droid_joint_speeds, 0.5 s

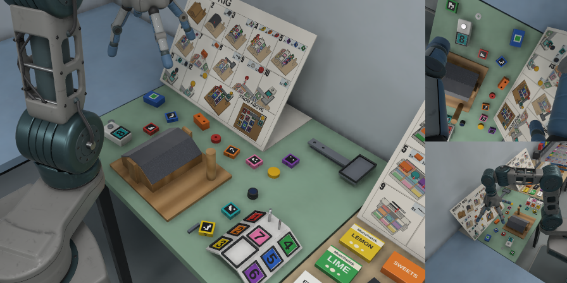R joints -30 4 4 92 -2 83 48, 516 234 240, 1 1 -100, 94 -35 0, 160, tips 0 -94 158, 124 0 138, 0 94 158, -124 0 138. Torso joints 575. Base. Camera 16 -527 747, 49 55 -67, 74 -67 -1

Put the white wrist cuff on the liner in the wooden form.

[0.36, 0.10, -0.51, 0.55, 0.00, -0.04, -0.46, 0.00, 0.000, 0.000, 0.000, 0.000, 0.000, 0.000, 0.000, 0.000, 0.000, 0.000, 0.000, 0.000, 0.000, 0.000, 0.000, 0.000]
